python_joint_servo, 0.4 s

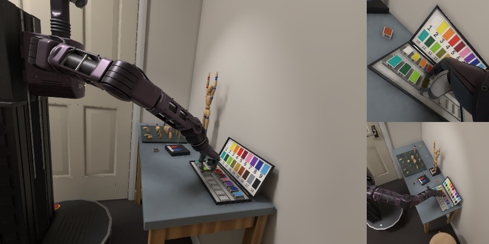R joints 81 43 -115 63 71 -26 41, 630 -294 24, 1 0 -100, 100 0 1, 15, tips 13 19 104, 13 57 105, 6 37 53, -8 35 48, -18 35 43. Torso joints 591. Base. Camera 336 -841 345, 29 93 -22, 96 -27 12
arm.servo_j([1.415, 0.753, -2.010, 1.108, 1.244, -0.454, 0.711])
arm.gripper.move(0.015)
arm.move_thumb(0.013, 0.019, 0.104)
arm.move_index(0.013, 0.057, 0.105)
arm.move_middle(0.006, 0.037, 0.053)
arm.move_ring(-0.008, 0.035, 0.048)
arm.move_little(-0.018, 0.035, 0.043)
torso.move(0.591)
base.move(0.000, 0.000, 0.000)

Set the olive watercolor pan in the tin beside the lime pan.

arm.servo_j([1.429, 0.749, -2.032, 1.119, 1.221, -0.458, 0.765])
arm.gripper.move(0.024)
arm.move_thumb(0.012, 0.012, 0.104)
arm.move_index(0.013, 0.065, 0.105)
arm.move_middle(0.006, 0.036, 0.055)
arm.move_little(-0.018, 0.035, 0.044)
